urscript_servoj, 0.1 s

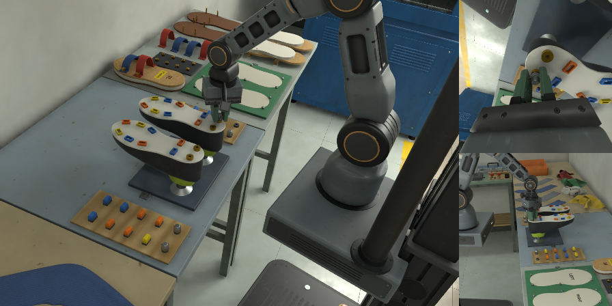R joints -3 17 120 0 43 44, 438 18 170, -1 0 -100, 67 74 0, 17. Torso joints 546. Base. Camera -41 811 830, 36 -67 -65, -83 -55 10
servoj([-0.0468, 0.2910, 2.0997, 0.0040, 0.7590, 0.7756])
rq_move(209)
set_torso([0.546])
set_base([0.000, 0.000, 0.0000])

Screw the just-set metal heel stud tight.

servoj([-0.0482, 0.2929, 2.0971, -0.0038, 0.7570, 1.2719])
rq_move(255)
set_base([0.000, 0.000, -0.0005])
